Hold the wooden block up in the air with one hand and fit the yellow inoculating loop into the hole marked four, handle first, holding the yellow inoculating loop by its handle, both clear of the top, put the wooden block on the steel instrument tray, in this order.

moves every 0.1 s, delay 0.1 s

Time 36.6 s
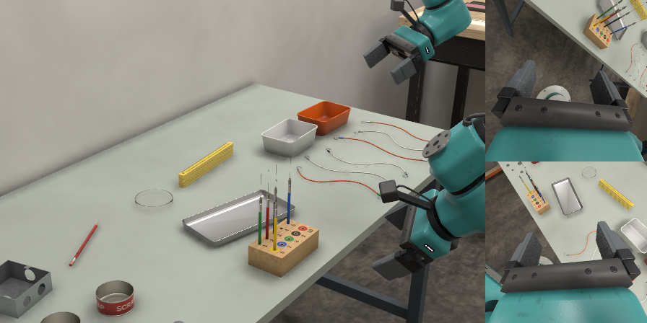C525 R577628652422553466456493590094 L558654505442568545530467589094

hold
R498503498500499500500 L499501502499500500500
R495507493500498499500 L498501504497501500500
R489514487499496498500 L495501509495502500500
R484520480498493498500 L491501514493503501500
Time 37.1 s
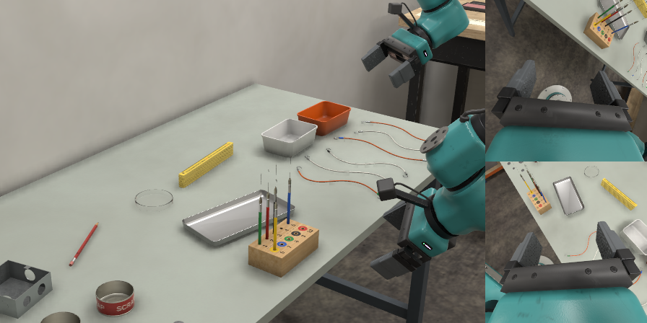C525 R575630649423554464454493589094 L557654506443570543531470590094

R482524476498492498500 L489501518492504503500
R483524476498492498500 L489499518492503504500
R483523478498493497500 L489500516493503504500
R484521479498494498500 L489499516494502505500
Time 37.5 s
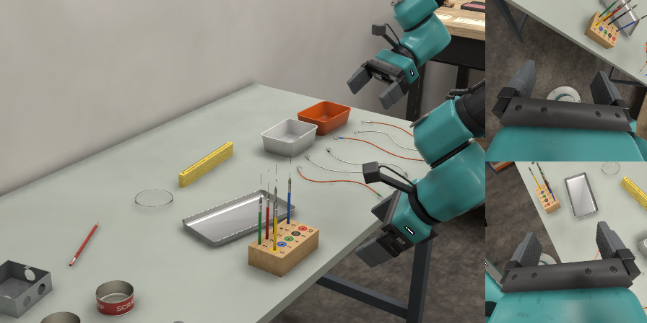C525 R568641639430555454444498583094 L552654514442572538537482591094

R485519480498494499500 L489497517495502506500
R485519482498494499500 L490497518495502506500
R484520480498494498500 L489498517495502506500
R481525475498493499500 L486497521496502508500
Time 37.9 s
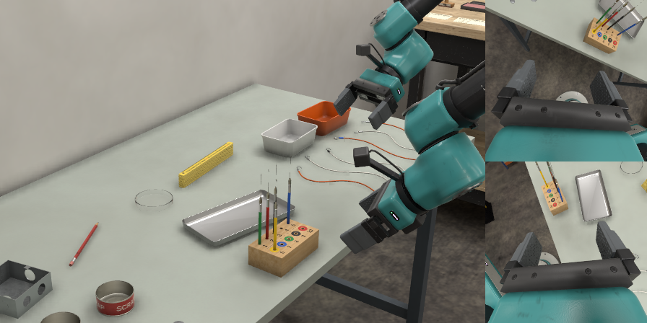C525 R561649631436555447437501577094 L547654521437570534541493591094

R478529472498493499500 L483496526496502510500
R477530471498493499500 L482495529497503511500
R476531469498493500500 L482496528499503512500
R475532469498493501500 L483497527502502512500
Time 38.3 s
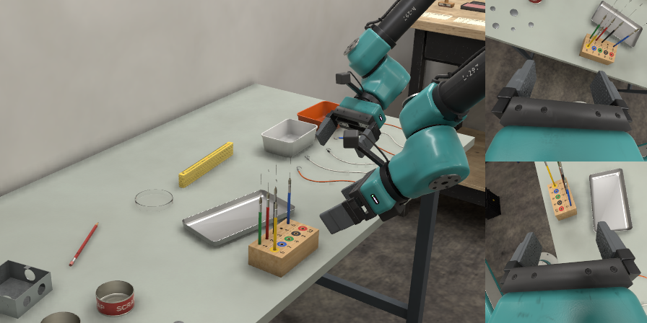C525 R551662618443555438428505570094 L540652533428562533544504589094

R475533469498493502500 L483498527503502512500
R476531469498494503500 L484499524505503511500
R476531470498495503500 L486500521507503510500
R477529472498496504500 L488502516508502509500
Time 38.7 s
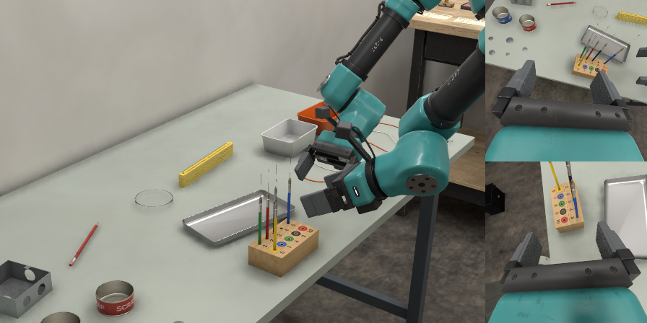C525 R540676604448551432422504562094 L532651544421547539547507588094

R480525476498497505500 L489504513508502508500
R486517484498498505500 L492504509508502506500
R492511490499499504500 L495504506507502504500
R497504496 L498502503
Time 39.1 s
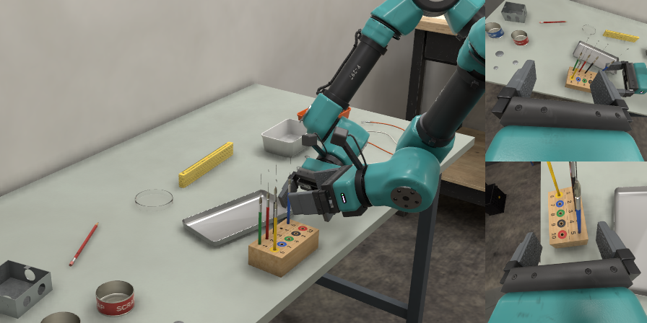C525 R532686595448546428419501558094 L528653549418533546549501587094

R499501499
hold
hold
R498504498498500501500
R497509495497500502500
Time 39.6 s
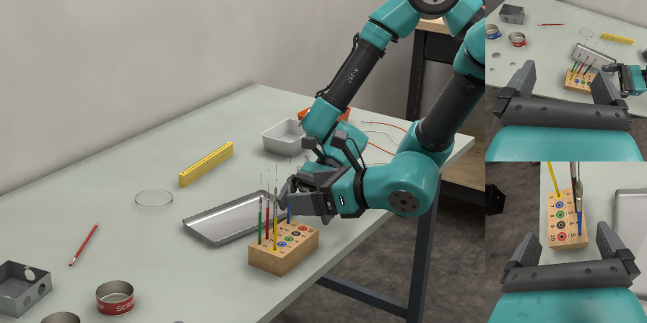C525 R531686594448546428419500558094 L528653550418531547550500587094

R494514490496500503500
R492516487494500504500
R492515486495501504500
R493511487497501503500
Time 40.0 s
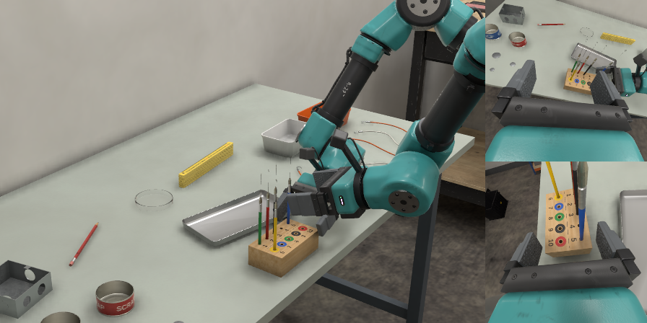C525 R529692590446539425419500558094 L528653550418531547550500587094

R493507490498500501500
R494506492
R497502496499500501500
hold
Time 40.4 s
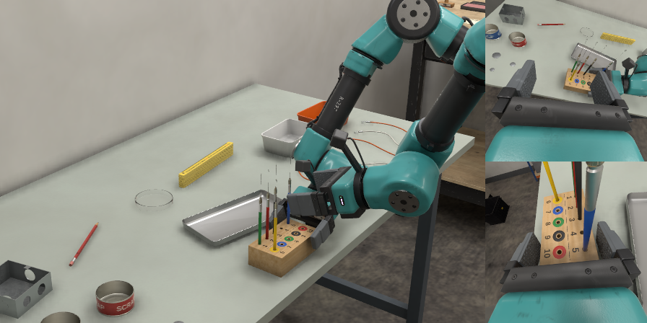C525 R526696585445535424419500559094 L528653550418531547550500587094

R500500500
hold
R500500500500500500460
R500500500500500500460
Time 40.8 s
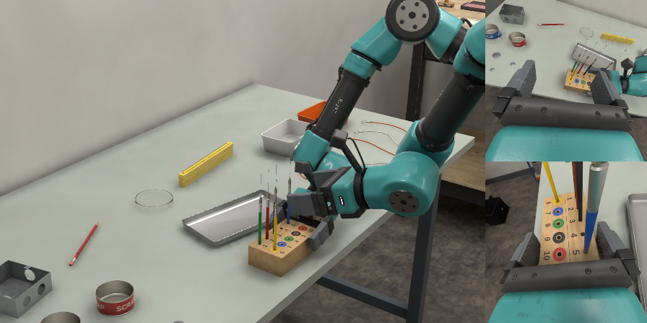C525 R526696585445534424419500559094 L528653550418531547550500587094

R500500500500500500460
R500500500500500500460
R500500500500500500490
R500500500500500500490
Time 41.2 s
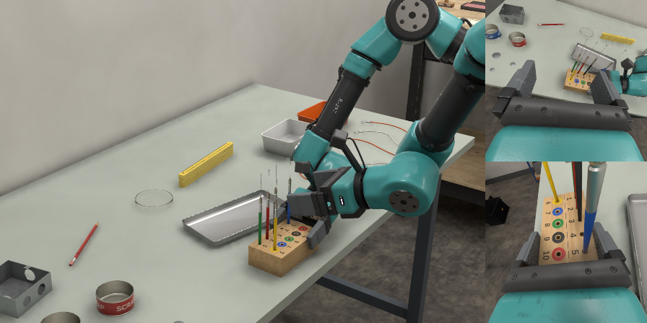C525 R526696585445534424419500559080 L528653550418531547550500587094

R500500500500500500490
hold
hold
hold
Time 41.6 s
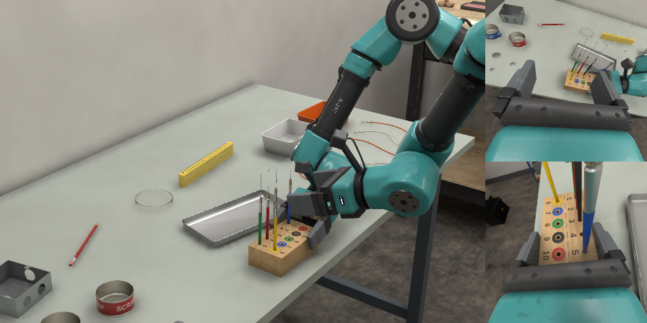C525 R526696585445534424419500559080 L528653550418531547550500587094

hold
R500497500 L500500500501500500460
R500492500 L500500500501500500460
R500485500 L500500500500500500460
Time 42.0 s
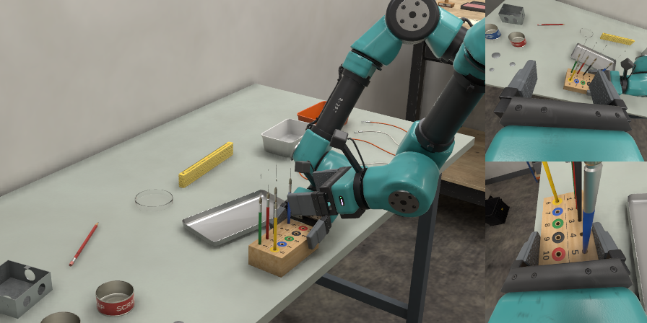C525 R526695585445534424419500559080 L528653550418531548550500587086

R500480500 L500500500500500500460
R498474502499499500500 L499500503500500500460
R496470503499498500500 L497501507500500500460
R493469505500497501500 L496502512500500500465
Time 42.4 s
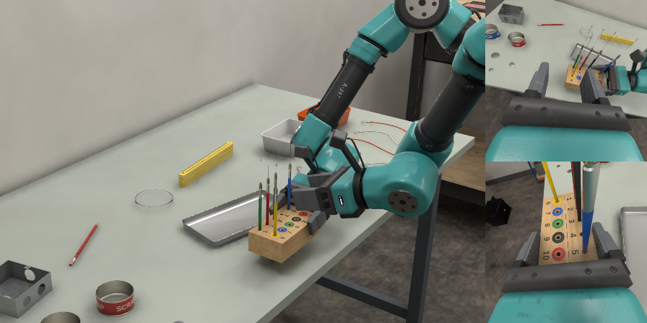C525 R525686586446534423419501558080 L527653551418531547550500587050

R490472506500496501500 L494502517
R488477508499495501500 L492502522
R489483507499495501500 L491503525
R492488506500497500500 L492503524
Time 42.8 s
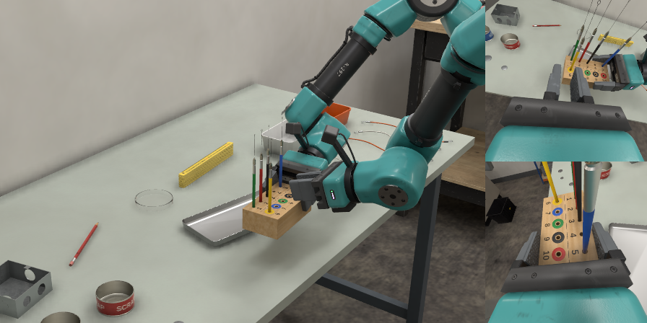C525 R521675588451534420415500552080 L524654559418531547550500587020

R494493504500498500500 L493503519
R497496502 L495502514
L497501508
L499500504
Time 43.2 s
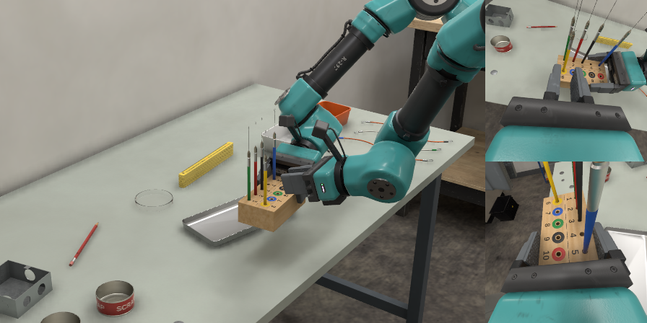C525 R519672590453534419413500550080 L522655566418531547550500587020

hold
R500499500 L500500500
hold
L499500500
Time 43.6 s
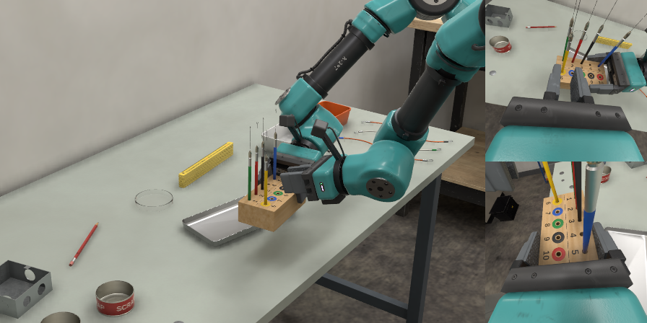C525 R519672590453534419413500550080 L521655567418531547550500587020

L495502503
L491505505
L486507508
L483506509
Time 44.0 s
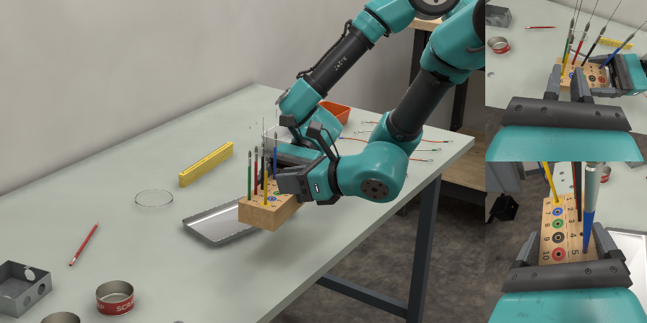C525 R519672590453534419413500550080 L518657569418531547550500587020

L484504509
L486502508
L489501506
L491500505
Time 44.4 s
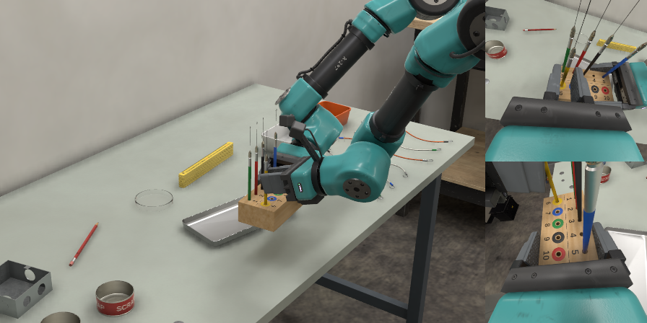C525 R519672590453534419413500550080 L511658572418531547550500587020

L495500503
hold
hold
L500500500500499500480
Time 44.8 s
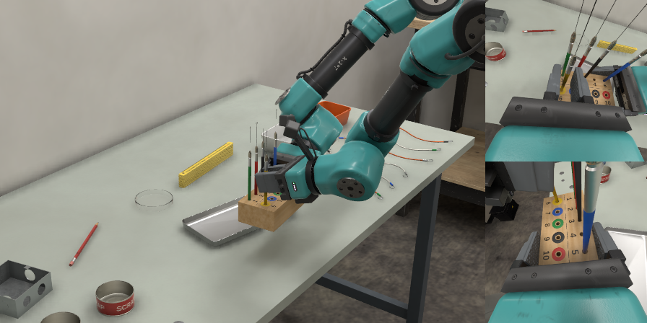C525 R519672590453534419413500550080 L510659573418531547550500587020

hold
hold
hold
hold
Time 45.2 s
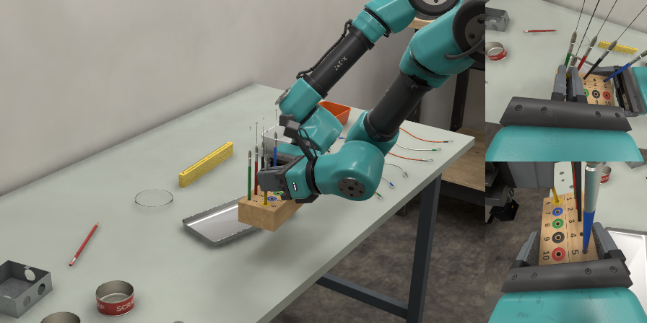C525 R519672590453534419413500550080 L510659573417531547549500587005

hold
hold
hold
L500494500
L500488500
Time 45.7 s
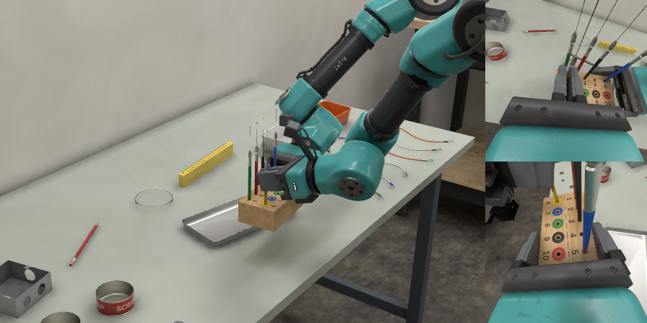C525 R519672590453534419413500550080 L510659573417531547549500587005

L501484500
L501484500
L500485501
L500488501
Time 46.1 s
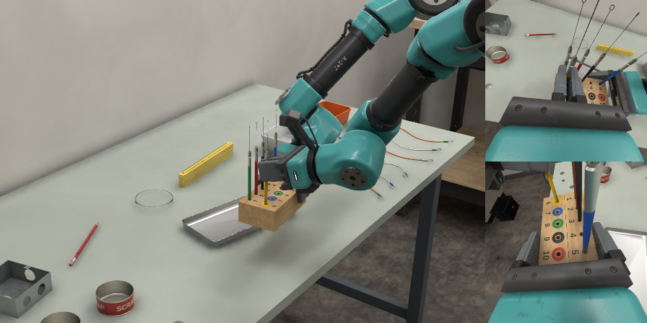C525 R519672590453534418413500550080 L510653573417531547549500587005

L502490504
L505491508
L509495517
L513499525
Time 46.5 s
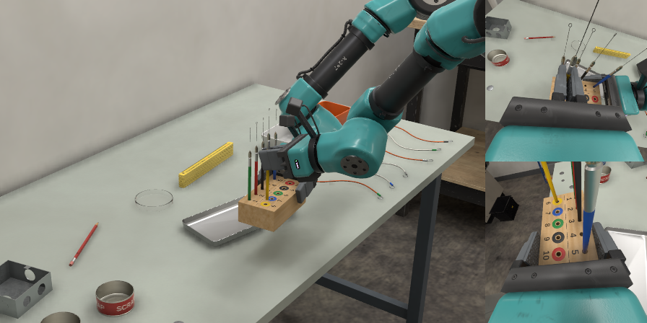C525 R519672590453534419413500550080 L511648575417531547549500587005

L515501529
R500499500 L513501529
L504502526
L495502521
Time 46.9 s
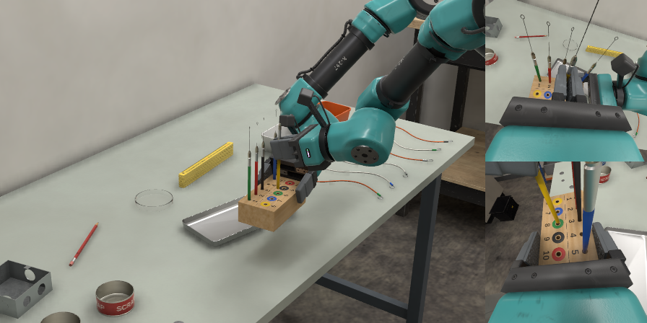C525 R519672590453534419413500550080 L517648587417531546549500587005

L491502514
L491502508
L494501503
hold
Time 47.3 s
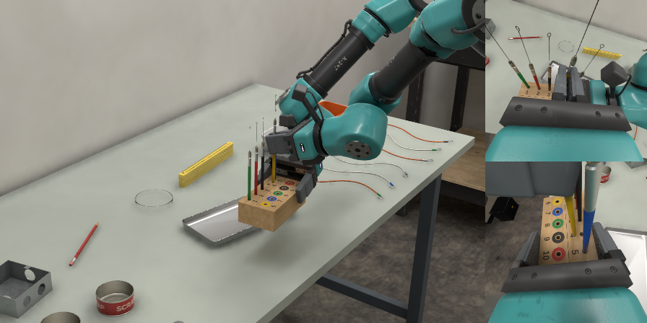C525 R519672590453534419413500550080 L513649594417531547549500587005

hold
hold
L498499501
L497499502
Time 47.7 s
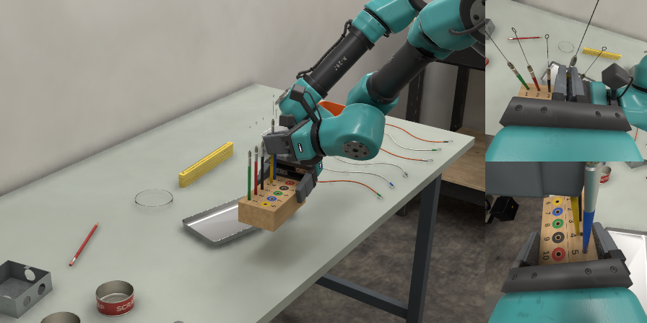C525 R519672590453534419413500550080 L513649594417531547549500587005

L497500501
L498501500
L499502500
hold
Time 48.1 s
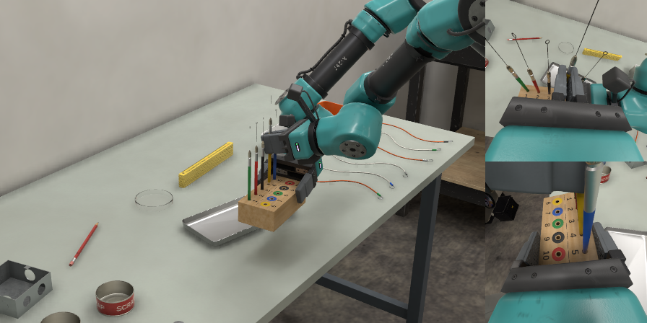C525 R519672590453534419413500550080 L512649594417531547549500587005

L500502500
L500503500
L500503500
L500503500
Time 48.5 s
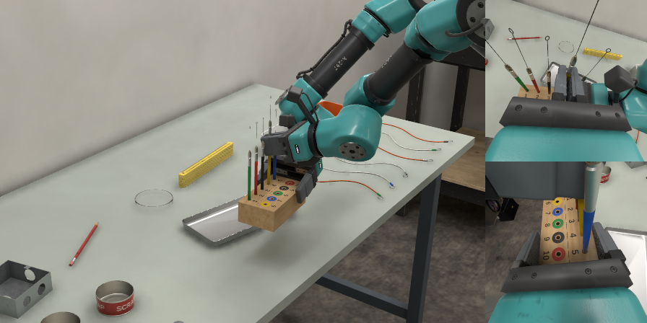C525 R519672590453534419413500550080 L512650594417531547549500587005

hold
hold
hold
L500504500
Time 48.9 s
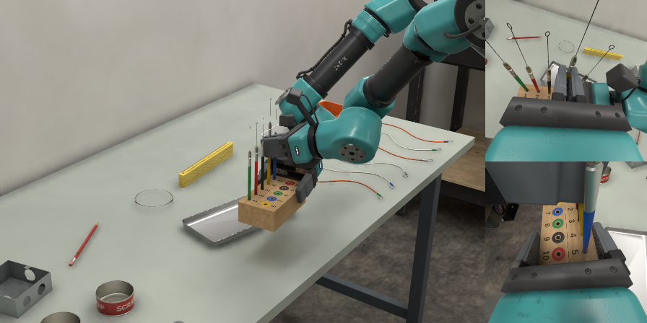C525 R519672590453534419413500550080 L512651594417531547549500587005

L500509500
L500512500
L500512500
L500510500
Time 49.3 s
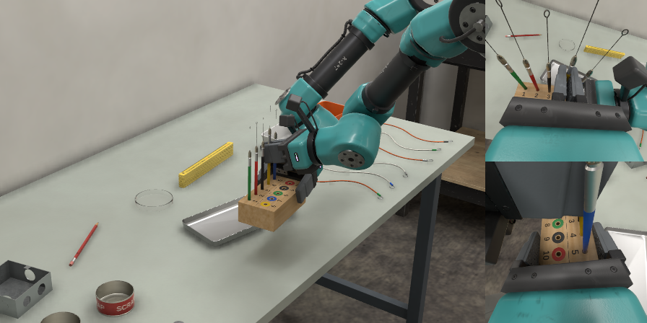C525 R519672590453534419413500550080 L511655594417531547549500587005

L500508500
L500507500
L500506500
hold
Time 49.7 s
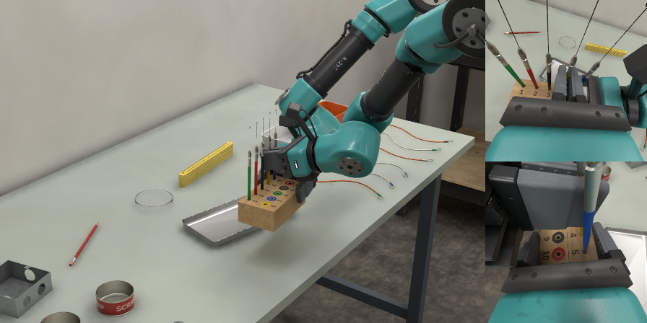C525 R519672590453534419413500550080 L511658594417531547549500587005

L500501500
hold
hold
L500500500500500500510
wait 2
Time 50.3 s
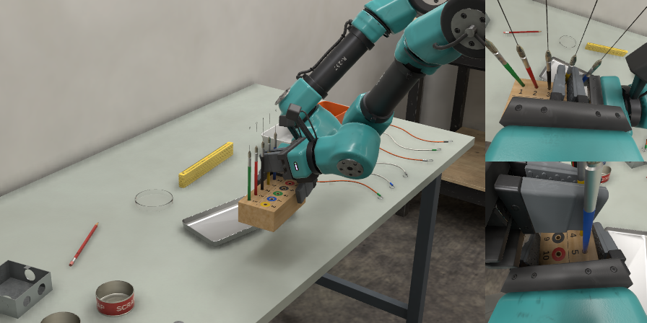C525 R519672590453534419413500550080 L511659594417531547549500587012

hold
hold
hold
L503500498
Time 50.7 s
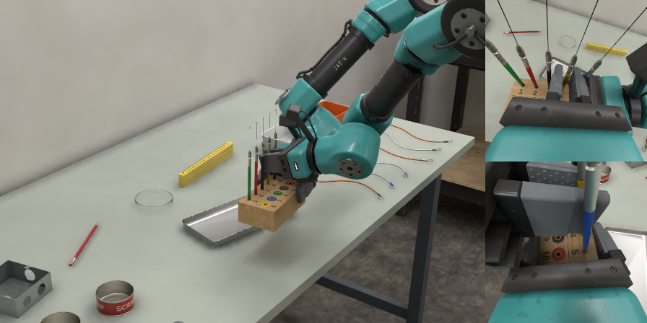C525 R519672590453534419413500550080 L511659595417531547549500587015

L508499495
L515497492
L523496488
L525495479
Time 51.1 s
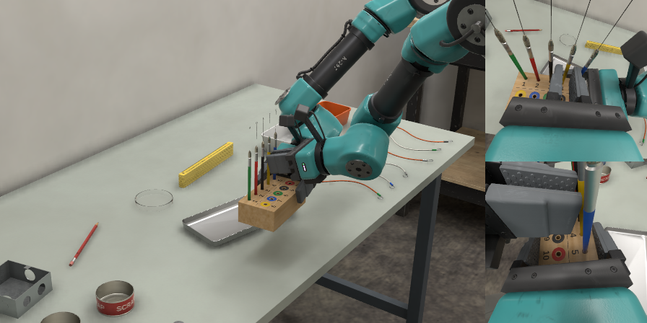C525 R519672590453534419413500550080 L516658592417531547549500587015

L522492468
L517491463
L512491463
L507492467
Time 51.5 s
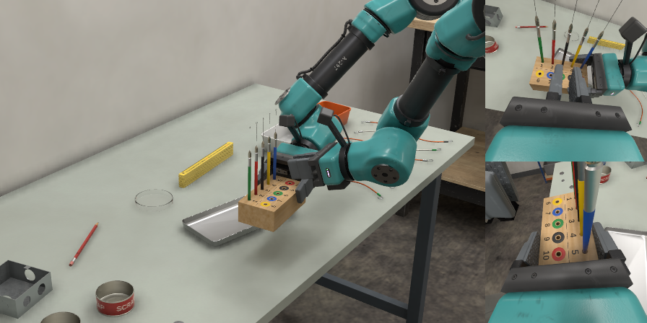C525 R519672590453534419413500550080 L526654578417531547549500587015

L504495478
L502498488
L501499495
hold
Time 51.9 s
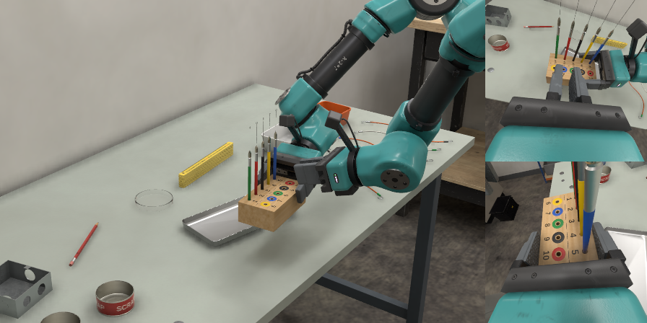C525 R519672590453534419413500550080 L527652569417531547549500587015

hold
hold
R498500503499501501500
R496500506499502501500
R493501510499504500500
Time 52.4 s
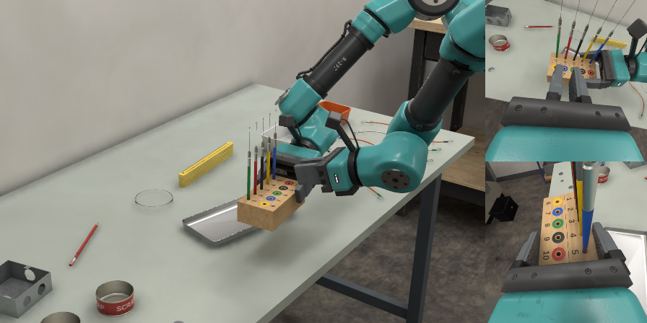C525 R518672590452534419414500551080 L527652569417531547549500587015

R490501514499505500500
R487502519500506500500
R484503524500508501500
R482504527499510501500
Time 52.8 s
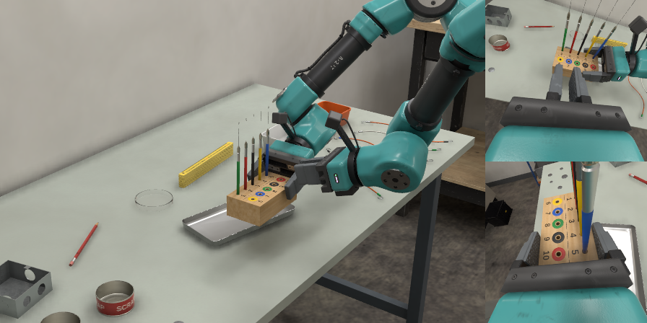C525 R513673597446534423418500558080 L527652569417531547549500587015

R480505531499511500500
R479506532500511500500
R480510530500510501500
R484515524499508501500
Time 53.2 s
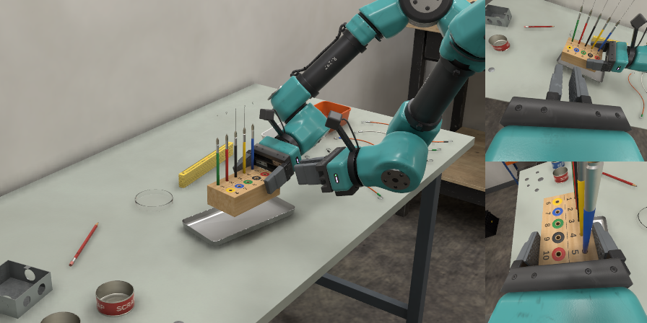C525 R504676611434534433429500570080 L527652569417531547549500587015

R489519516499506501500
R495519509
R498517504500502500500
R499512502
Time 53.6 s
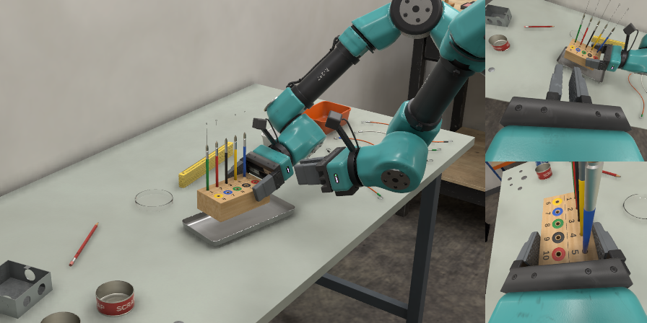C525 R500685617429533438434500575080 L527652569417531547549500587015

R500508500
hold
hold
R500499500
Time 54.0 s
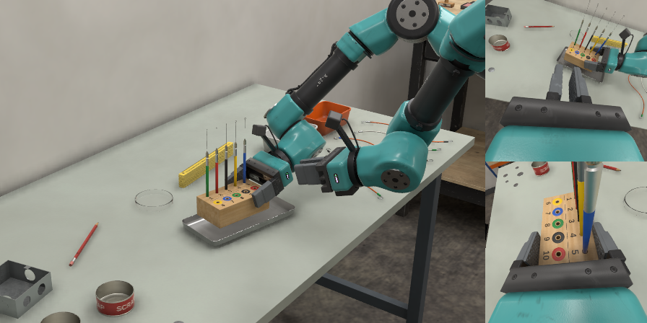C525 R500688617429533438435500576080 L527652569417531547549500587015

hold
R500500500
R500504500
R500508500
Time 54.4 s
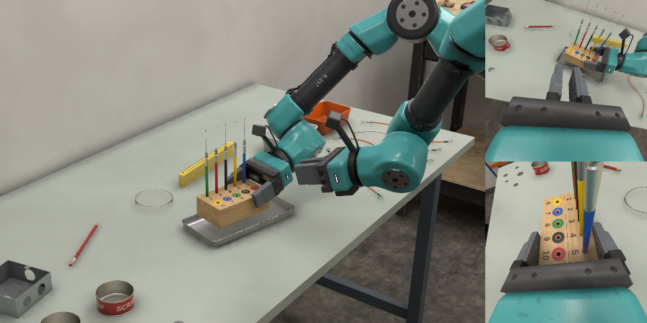C525 R500688617429533438435500576080 L527652569417531547549500587015

R501512500
R501513500
R500510500
R500506500
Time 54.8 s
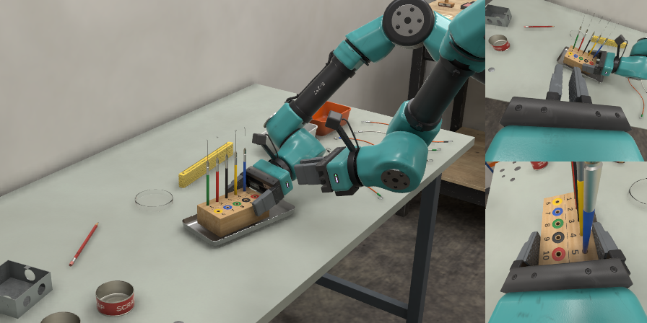C525 R500693617429533438435500576080 L527652569417531547549500587015

R500504500
R500503500
hold
hold
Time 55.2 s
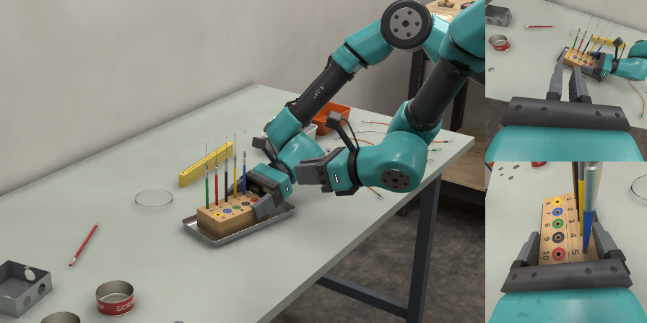C525 R500695617428533438435500576080 L527652569417531547549500587015

hold
hold
R500501500500500500510
R500501500500500500509
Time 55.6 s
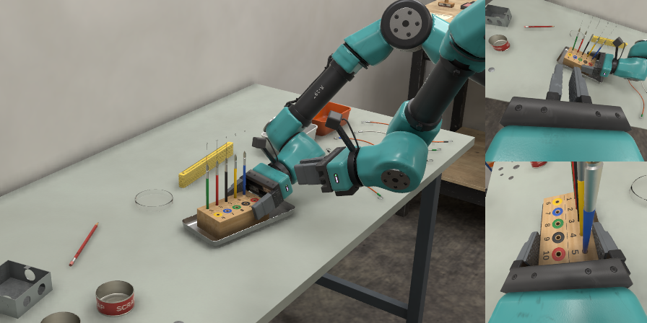C525 R500695617428533438435500576080 L527652569417531547549500587015

hold
hold
hold
hold
